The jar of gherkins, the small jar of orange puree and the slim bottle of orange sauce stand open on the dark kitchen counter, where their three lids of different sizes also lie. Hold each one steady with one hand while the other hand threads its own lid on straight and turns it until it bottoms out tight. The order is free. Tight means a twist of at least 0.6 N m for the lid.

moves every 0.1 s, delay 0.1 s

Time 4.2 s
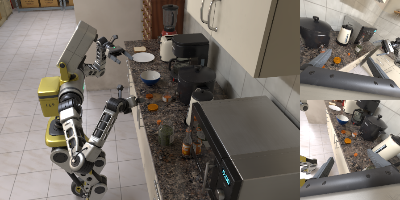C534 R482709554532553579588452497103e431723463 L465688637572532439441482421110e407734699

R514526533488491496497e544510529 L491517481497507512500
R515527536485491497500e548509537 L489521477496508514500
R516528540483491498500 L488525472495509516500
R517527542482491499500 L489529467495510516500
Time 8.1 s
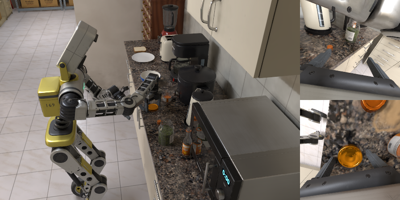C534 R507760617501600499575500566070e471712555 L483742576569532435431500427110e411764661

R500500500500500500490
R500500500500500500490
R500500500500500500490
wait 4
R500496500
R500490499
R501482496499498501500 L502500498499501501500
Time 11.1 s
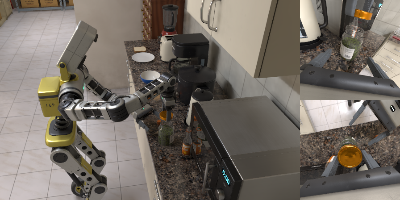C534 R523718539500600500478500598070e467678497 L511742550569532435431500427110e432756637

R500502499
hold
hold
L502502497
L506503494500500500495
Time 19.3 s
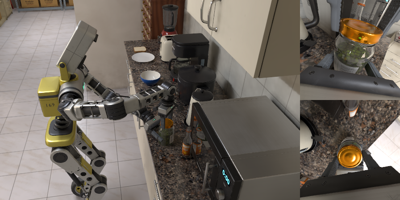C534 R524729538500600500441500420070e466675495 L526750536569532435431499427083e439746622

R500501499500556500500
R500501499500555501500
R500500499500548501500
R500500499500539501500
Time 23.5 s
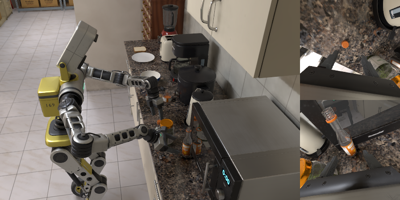C534 R537741510584552517515508402078e433696460 L513745575513599490565484425071e457709629

R502501501494495495500 L501499511506483510497e500477482
L500499507504488507500
L500499505503493504500
hold
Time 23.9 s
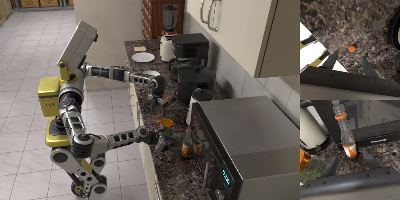C534 R537741510586548519522499402075e433696460 L514744580501600499581499442068e456702622

hold
L500500500500500500500
hold
R500500500500500500497 L500501500
R504502501 L501504500
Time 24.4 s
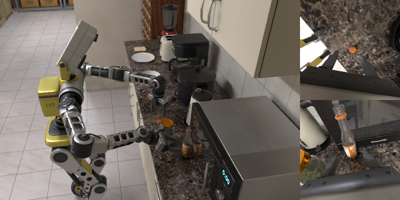C534 R537741510586548519522499402075e433696460 L514745580500600500582500443068e456701622

R509505501500500500492 L501509500
R517510503 L501517500
R524513504e522505511 L502524501
R526514505501500500500 L502526501
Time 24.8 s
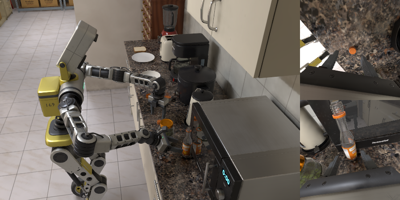C534 R541744511586548519522499402064e437696462 L514748580500600500582500443068e456703622

R524514505 L501524500
R518510504 L500518500
R511506503500500500497 L500512500
R505503501 L500505500
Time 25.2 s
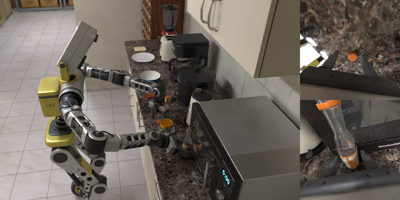C534 R552749513586548519522500402064e446698467 L514759580500600500582500443068e456708622

hold
hold
R500499500500500500460 L500500501500500500460
R500500500500500500460 L500500500500500500460
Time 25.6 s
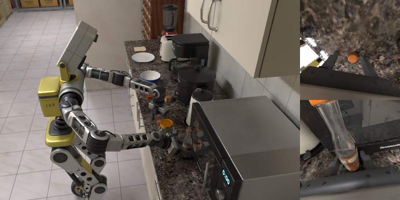C534 R553750513586548519522500402047e447698468 L514760580500600500582500443068e456709622

R500500500500500500490 L500500500500500500460
R500500500500500500490 L500500500500500500465
R500500500500500500490
hold
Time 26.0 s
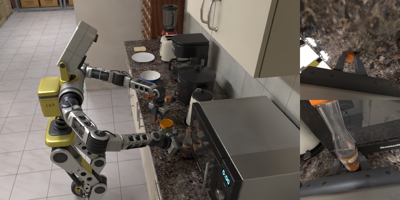C534 R553750513586548519522500402045e447698468 L514760580500600500582500443026e456709622

hold
hold
R498496500 L500499500
R497491499 L500497500
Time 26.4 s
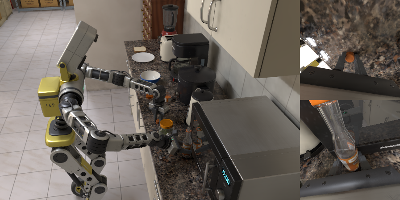C534 R553750513586548519522500402045e447698468 L514760580500600500582500443026e456709622

R494483499 L500494500
R492480498 L500493500
R494486499 L500495499
R498495500
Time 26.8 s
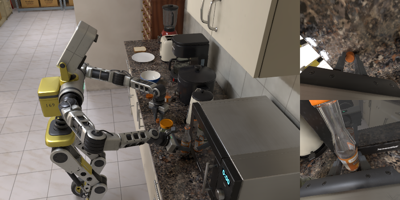C534 R550744513586548519522500402045e445696466 L514758580500600500582500443026e456708622

L500500500
hold
hold
R487495500 L499495500
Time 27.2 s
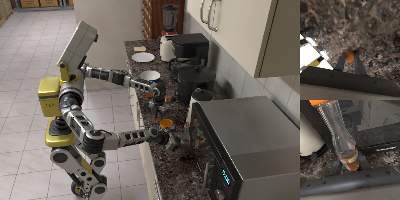C534 R550743513586548519522500402045e444696466 L514757580500600500582500443026e456708622

R472492499500499499500 L499489501
R460492499500498499500 L499483501500498500500
R455495500500497500500 L498481502500497501500
R453497501500497500500 L498479503500496502500
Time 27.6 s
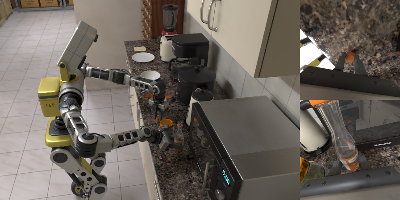C534 R537741512586547521524500403045e431698459 L514752581500600500583500444026e456705622

R451497502500497500500 L497477505500495503500
R452497506500495500500 L495475506501494503500
R454498513500493500500 L495474507501493503500
R460499525500490500500 L495474508501492504500e499481502
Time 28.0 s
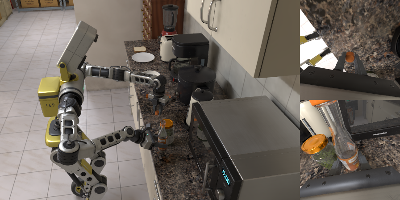C534 R516739514584547526529500404045e413702454 L513742583496600501587504451026e457699623

R466499536500487500500 L495474508501492504500e499479501
R475500545500484501500 L496474508501491503500e498481502
R483501549500483501500 L496474508501491503500e497481501
R491501552500482500500 L496474509501490503500e497480502
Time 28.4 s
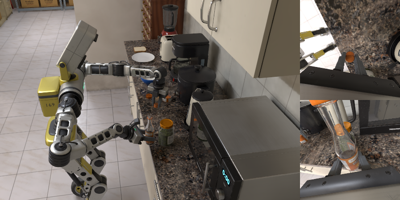C534 R503739530577548542548500412045e415701454 L511730586491600501592509463026e456690623

R495501553501482500500 L496474510501489502500
R499502552500483500500 L497475511501488501500
R502501551500484500500 L497475512502487500500
R503500551500484500500e546490521 L497476513502485500500e497483511
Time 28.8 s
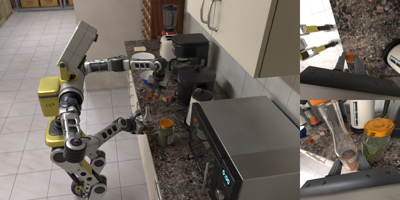C534 R502740550565548559567500426045e428699458 L509721590488599500597512477026e456685625

R504501550500483500500e545488525 L497476513502484499500e496481514
R505500549501483499500e543487529 L498477515502482497500e497482518
R505501549501484500500e541485534 L498478516501481497500e496482520
R505501549500484500500e540480539 L498478517501480496500e495481520
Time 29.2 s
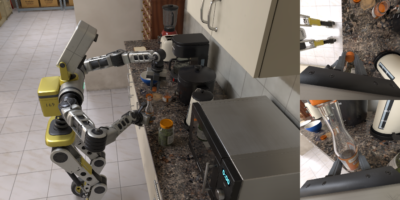C534 R503741572549548573583500445045e448694469 L508710596490600501600510501026e455677631

R505500549500484500500e537473546 L499478517501479496500e493482519
R506500549500484499500 L499480516501480496500e492481517
R506501548500485499500 L499485515501482496500e491482517
R505504543500486500500e521473561 L499496513500486497500e493487519
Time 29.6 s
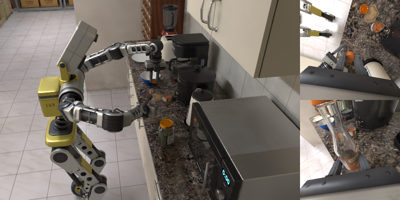C534 R506741597527548584595500469045e467679496 L508700604497600500594503535026e451667641

R504507537500488500500 L499507510500490498500e495494518
R502514524500492500500 L500512505500495499500
R501519511500496500500 L500513502
R500516502 L499511501
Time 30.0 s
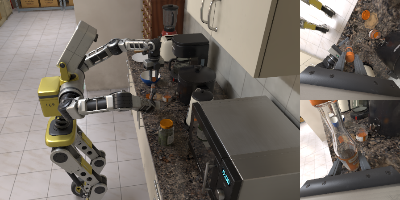C534 R507746610514548587599500485045e473678512 L507703607500600500589500546026e450667647

R500510500 L500509500
R500505499 L500506501
hold
L500501500
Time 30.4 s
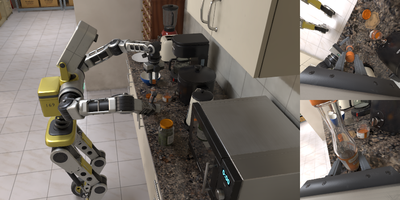C534 R507750611513548587599500485045e473680512 L507707608500600500589500546026e450668649

hold
hold
hold
R500500500 L499504500
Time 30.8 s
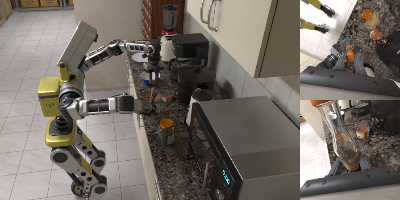C534 R507750611513548587599500485045e473680512 L507707608500600500589500546026e450668648

L499509500
L499514501500499499500
L499517500
L499517500
